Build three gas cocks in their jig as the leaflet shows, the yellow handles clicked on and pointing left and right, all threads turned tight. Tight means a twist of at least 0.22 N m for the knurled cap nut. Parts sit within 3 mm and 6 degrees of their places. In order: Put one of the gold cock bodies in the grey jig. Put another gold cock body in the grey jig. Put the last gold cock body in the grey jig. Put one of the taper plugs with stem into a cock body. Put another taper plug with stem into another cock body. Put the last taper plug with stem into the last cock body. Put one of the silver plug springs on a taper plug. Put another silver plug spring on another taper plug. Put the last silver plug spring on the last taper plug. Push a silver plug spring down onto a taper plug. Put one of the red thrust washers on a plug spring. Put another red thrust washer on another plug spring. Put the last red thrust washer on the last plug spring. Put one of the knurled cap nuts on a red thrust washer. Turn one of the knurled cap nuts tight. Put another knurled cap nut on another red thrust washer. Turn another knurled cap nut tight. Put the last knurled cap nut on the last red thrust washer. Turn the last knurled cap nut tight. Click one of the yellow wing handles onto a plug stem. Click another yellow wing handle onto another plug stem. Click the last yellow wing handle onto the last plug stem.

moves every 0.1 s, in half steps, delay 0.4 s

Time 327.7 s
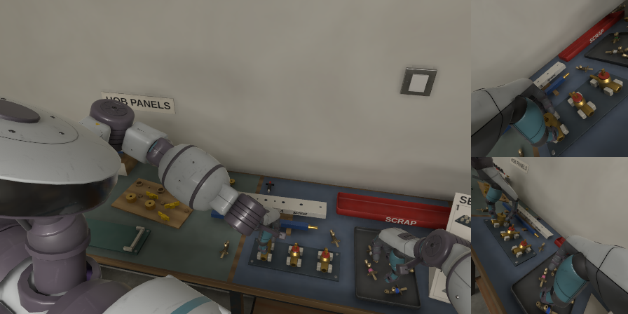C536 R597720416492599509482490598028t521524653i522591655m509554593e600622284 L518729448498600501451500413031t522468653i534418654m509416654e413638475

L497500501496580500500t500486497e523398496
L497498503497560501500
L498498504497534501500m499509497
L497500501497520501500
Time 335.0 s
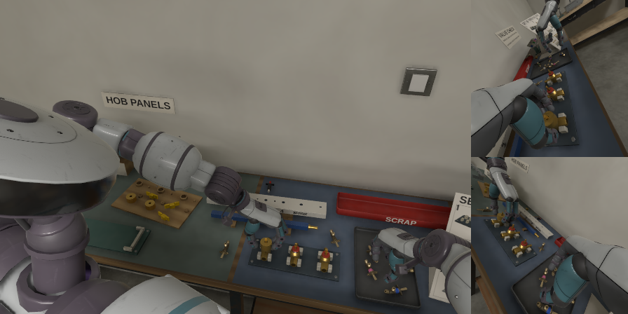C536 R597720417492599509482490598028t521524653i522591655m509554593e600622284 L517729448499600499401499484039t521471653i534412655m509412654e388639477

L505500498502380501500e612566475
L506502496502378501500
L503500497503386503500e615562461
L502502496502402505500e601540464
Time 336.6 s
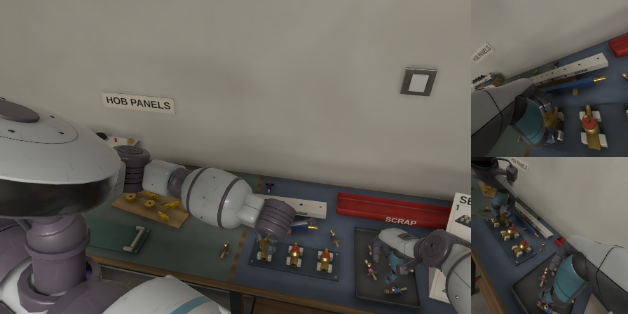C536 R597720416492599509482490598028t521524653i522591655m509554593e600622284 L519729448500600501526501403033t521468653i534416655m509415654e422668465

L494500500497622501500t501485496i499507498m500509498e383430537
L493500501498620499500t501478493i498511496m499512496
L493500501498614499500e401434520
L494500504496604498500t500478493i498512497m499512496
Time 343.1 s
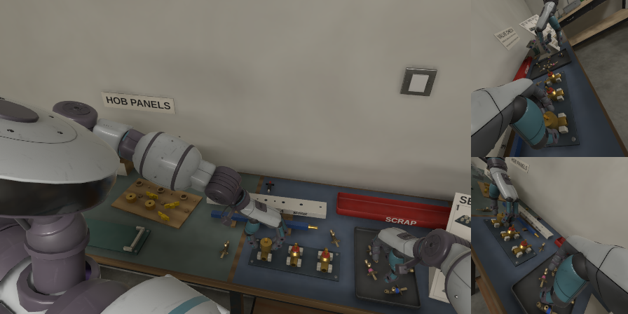C536 R597719417493599509482490598028t521524653i522591655m509554593e600622284 L518729448500600499400500491040t521472653i533413654m509412654e387639477

L498502499500516500500
L500502500500526500500t500496500m500504500
L500502500500536500500t500496500i500498500m500499500
L499500502500544500500t500496500
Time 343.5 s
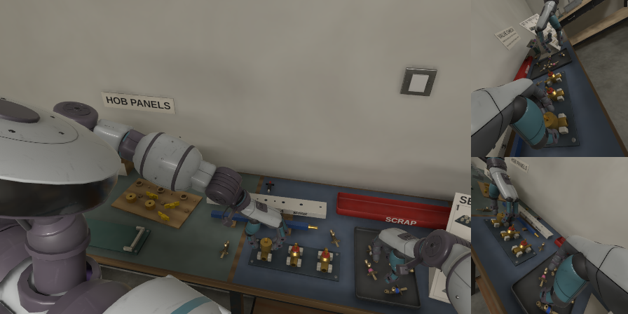C536 R597720416492599509482490598028t521524653i522591655m509554593e600622284 L518729448499600500400499491039t521472653i533413654m509413654e387640476

L497500503499548502500t500496500
L498500504499548502500t500501500
L501500503497548501500t500494499i500504500m500505499
L502502501497550501500t501485496i499509499m500509498
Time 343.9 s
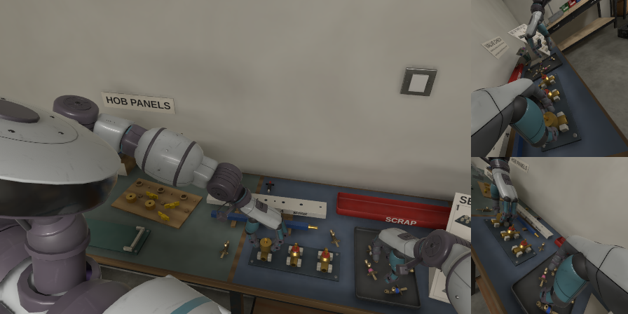C536 R597720416492599509482490598028t521524653i522591655m509554593e600622284 L518730448500600501401500512032t522467653i533415654m509415654e389635477

L502500501500550500500t502478493i499512497m500512496
L500500500500550500500
L500500500500550500500t500479493i499511497m500511496
L500500500499550502500t499480494e536522495
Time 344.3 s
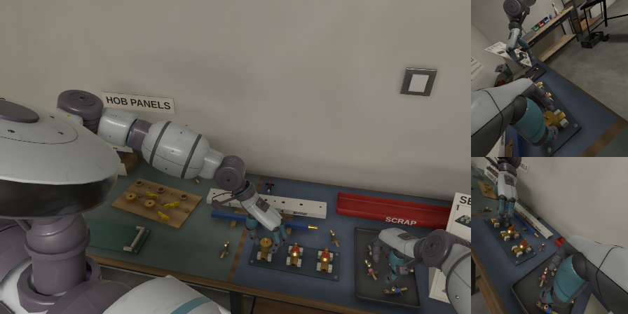C536 R597720416492599509482490598028t521524653i522591655m509554593e600622284 L517730449500600500411500545030t522465653i534414654m509415654e392632477

L500500500499550502500
L500500500501550503500
L499500502501550503500e548508494
L499500502501550503500
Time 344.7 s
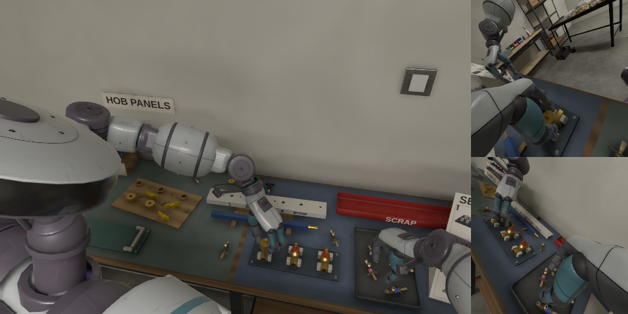C536 R597720417492599509482490598028t521524653i522591655m509554593e600622284 L518730449501600500432501574026t524462652i534415654m509417654e396640477

L499500502499548502500
L499500502500546500500e551500493
L500500500502536501500
L500500500501526503500
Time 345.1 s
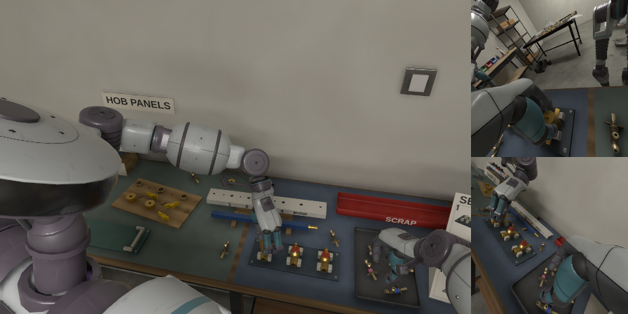C536 R597720416492599509482490598028t521524653i522591655m509554593e600622284 L518730449500600500463500593026t524462653i534415654m509417654e405643475

L497500501501518503500
L497500501502516501500t496480493m500510497
L497500501502518501500
L497502501502518501500
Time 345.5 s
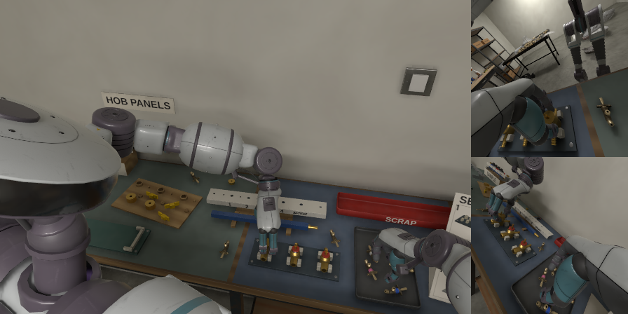C536 R597720417492599509482490598028t521524653i522591655m509554593e600622284 L518730449501600500491500600026t525462653i534416654m509417654e414643474

L497502501501518503500
L497500501501516503500t495481493
L497502501502518501500
L497500501502518501500
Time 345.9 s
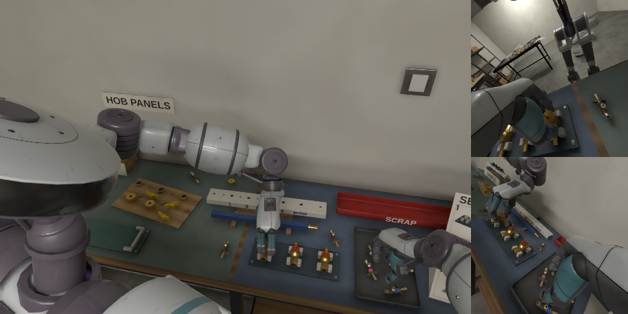C536 R597720416492599509482490598028t521524653i522591655m509554593e600622284 L518729449501600500503500600026t525462653i534416654m508418654e418644473

L500500500500498500500
Lt494481494m501509497
L497500501
hold
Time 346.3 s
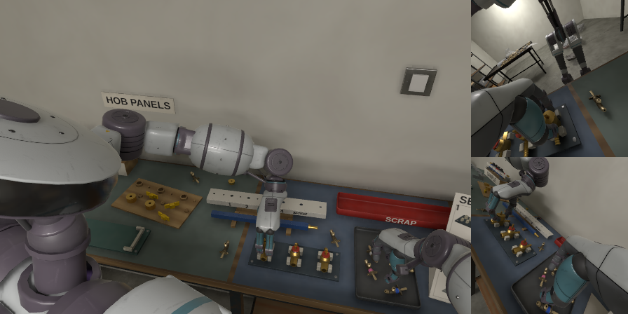C536 R597720416492599509482490598028t521524653i522591655m509554593e600622284 L518730449500600500515500599026t525462652i534416654m508418654e421644472

hold
Lt495484495i499509498m500508497
Lt498494498i500503499m500503499
L497498501t500501500i500499500m500499500
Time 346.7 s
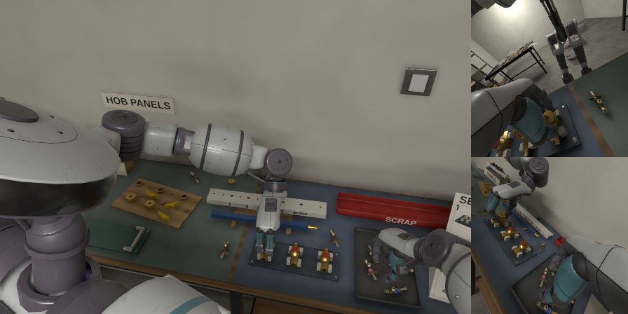C536 R597720417492599509482490598028t521524653i522591655m509554593e600622284 L518730449500600499512501599026t524462652i534416654m508418654e421645472

hold
Lt500501500i500499500m500499500
Li500499500
Lt500502500i500497500m500498500
Lt499508500i500494500m501494500
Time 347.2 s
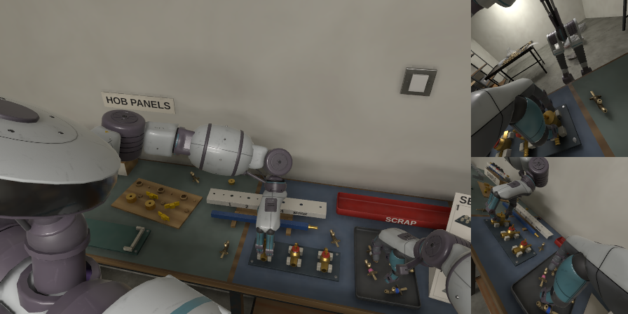C536 R597720416492599509482490598028t521524653i522591655m509554593e600622284 L518730449500600500512500599028t524463652i534415654m508417654e421645472

Lt498510500m501493500
Lt498507500i499498500
Lm500499500
Lm500501500
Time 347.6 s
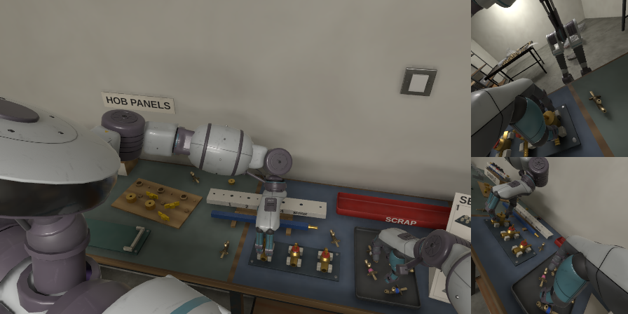C536 R597720416492599509482490598028t521524653i522591655m509554593e600622284 L518729449500600500512500599031t524465653i534413654m508415654e421645472

L500498500
L500476500
L497448501500498500500e491470507
L478424512500494500500e465454516
L453418526500488500500e433452520
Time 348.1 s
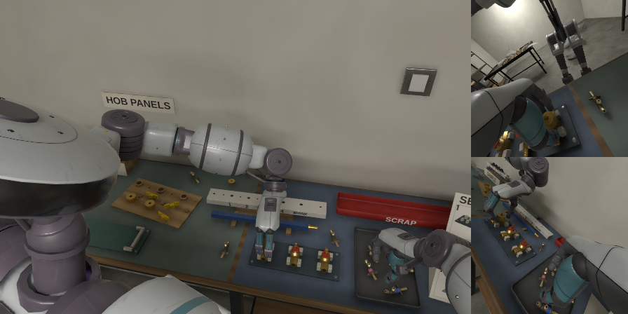C536 R597720416492599509482490598028t521524653i522591655m509554593e600622284 L518729449500600500512500599045t522474653i533409654m509409654e421644472

L421444541500480500500e397468520
L402472555500474500500e379482515
L389496560497472501500e371492508
L389500560497472501500e372494501
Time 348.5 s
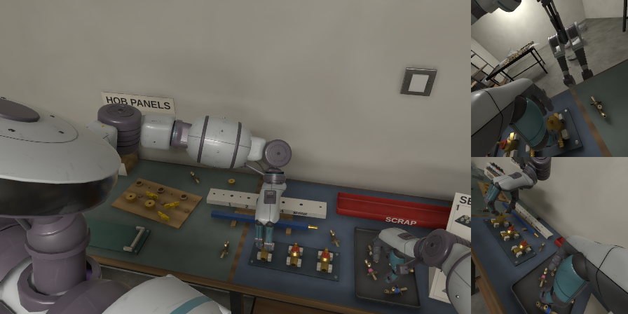C536 R597720417492599509482490598028t521524653i522591655m509554593e600622284 L517720450500600500510500599045t522474653i533409654m509410654e418639474

L391500559500472500500e373492493
L392502557500472500500e378494487
L392498557500470500500e382492482
L391500559499470502500e386492477
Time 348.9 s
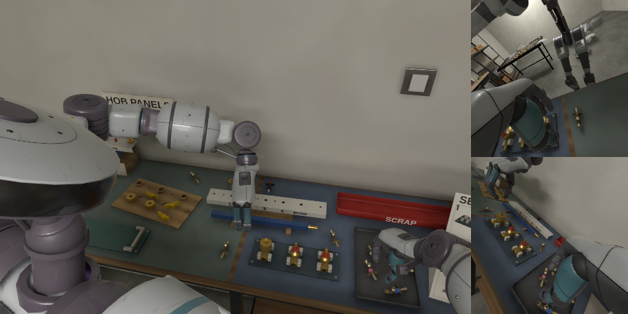C536 R597720416492599509482490598028t521524653i522591655m509554593e600622284 L498712460500600500494500600045t522474653i533409654m509410654e394634477

L390502558499472502500e393492471
L391498559500472500500e397490466
L391498559500472500500e402490464
L390504557499472502500e409494463
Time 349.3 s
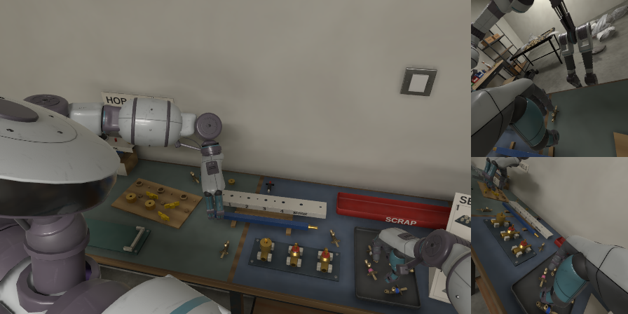C536 R597720416492599509482489598028t521524653i522591655m509554593e600622284 L475712472501600500473500596045t522474653i533409654m509410654e368632475

L394500558500472500500e413492458
L393496560500472500500e421490457
L391500559499472502500e427492457
L390504557499472502500e431494457
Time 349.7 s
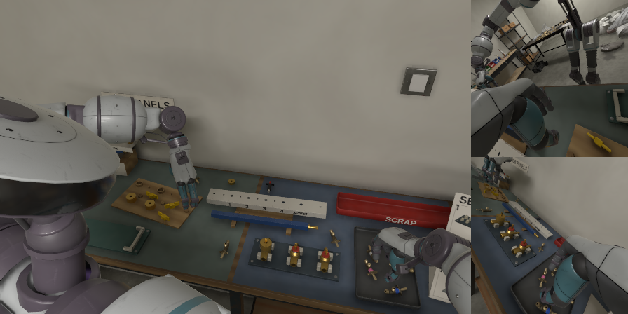C536 R597720417492599509482490598028t521524653i522591655m509554593e600622284 L452712484500600500453500589045t522474653i533409654m509410654e346630468

L391500559502472501500e436492456
L394500558502472501500e445492460
L398518553499474502500e459500468
L409538549499476502500e469504474
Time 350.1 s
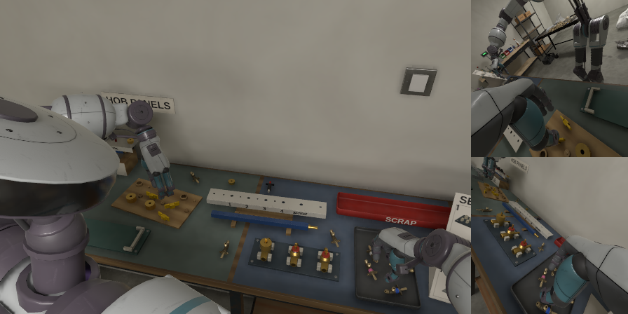C536 R597720416492599509482490598028t521524653i522591655m509554593e600622284 L429712496500600500436500577045t522474653i533409654m509410654e329629459

L438554535502484501500e486506488
L469562518502492501500
L494546504
L500528500
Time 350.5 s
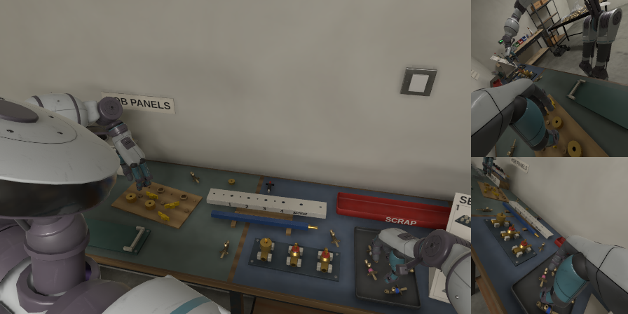C536 R597720416492599509482490598028t521524653i522591655m509554593e600622284 L407713507500600500422500563045t522474653i533409654m509410654e318628451

L503510499
hold
hold
hold
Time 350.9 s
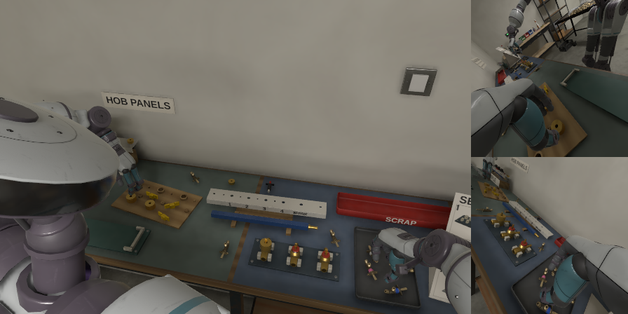C536 R597720417492599509482490598028t521524653i522591655m509554593e600622284 L398724512500600500417500556044t522474653i533409654m509410654e317630450

L501518503
L501536503
L502548501
L501542503
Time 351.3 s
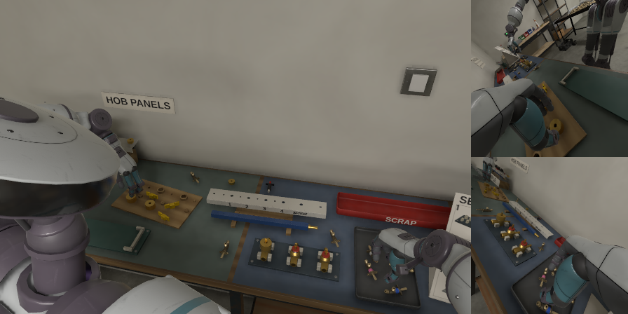C536 R597720416492599509482490598028t521524653i522591655m509554593e600622284 L398726512500600500417500556044t522474653i533409654m509410654e317630450

L500530500
L498516499
hold
L500502500
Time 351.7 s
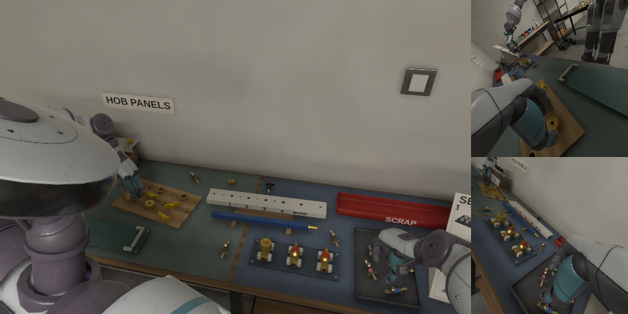C536 R597720416492599509482490598028t521524653i522591655m509554593e600622284 L398732512500600500417500556044t522474653i533409654m509410654e319632451

hold
hold
Lm500501500
Lt499497500i500504500m500505500
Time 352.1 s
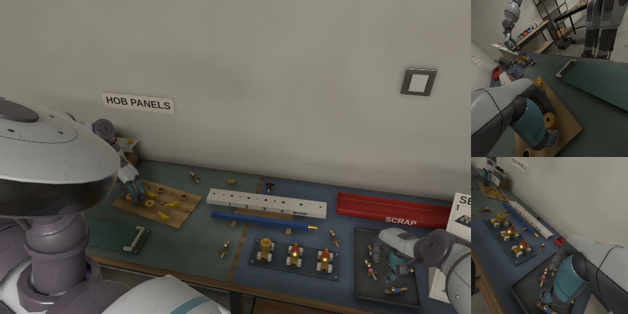C536 R597720416492599509482490598028t521524653i522591655m509554593e600622284 L398736512500600500417500556044t522474653i533409654m509410654e320634452

hold
Lm500505500
Lt500497500i500504500m500505500
Li500504500m500505500
Lm500501500
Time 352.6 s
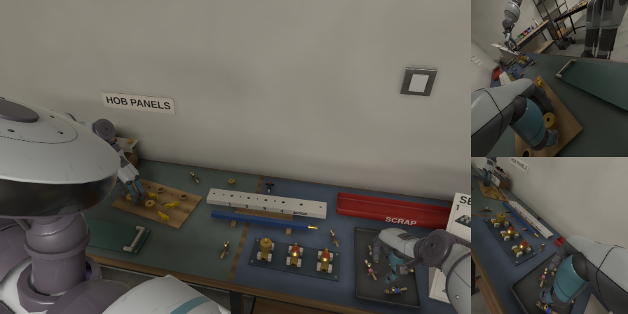C536 R597720416492599509482490598028t521524653i522591655m509554593e600622284 L398736512500600500417500556041t522473653i533411654m509412654e320634452

Lt500497500i500504500m500499500
Li500504500m500498500
hold
Lt500499500i500499500m500501500
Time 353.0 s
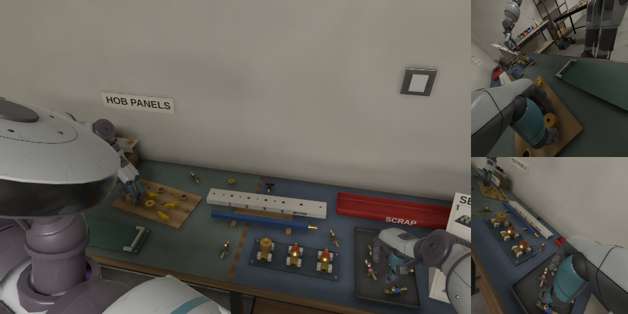C536 R597720416492599509482490598028t521524653i522591655m509554593e600622284 L398736512500600500417500556033t522470653i533416654m509418654e320634452

Lt500495499i500502499m500504499
Lt501490498i500504499m500506498
Lt501491498
hold
Li499504499
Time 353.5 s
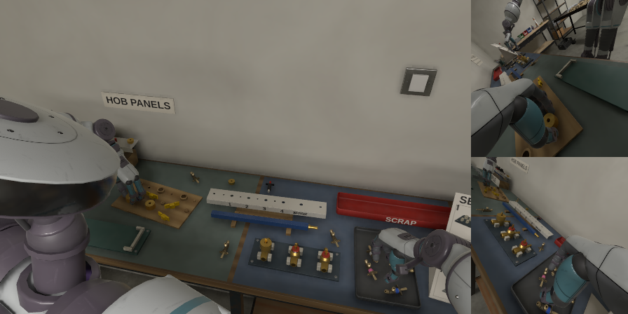C536 R597720416492599509482490598028t521524653i522591655m509554593e600622284 L398736512500600500417500556031t521469653i533419655m509416654e320634452

L500498500
L500494500
L500486500
L500466500
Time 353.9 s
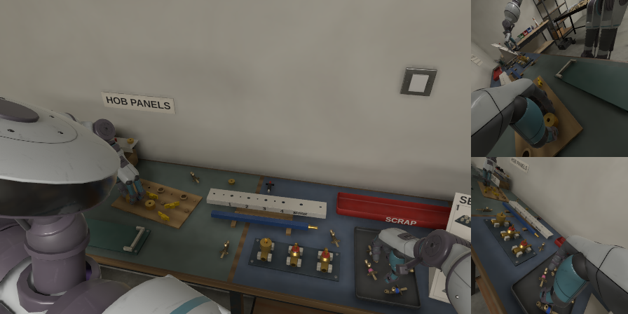C536 R597720416492599509482490598028t521524653i522591655m509554593e600622284 L398736512500600500417500556028t522467652i534419654m509418654e320634452

L501440498
L509410495500496500500t500492499i499505499m500505499e476470484
L524396488500490500500t500490498e476468484
L557418472498478499500t500489498i499506499m500506499
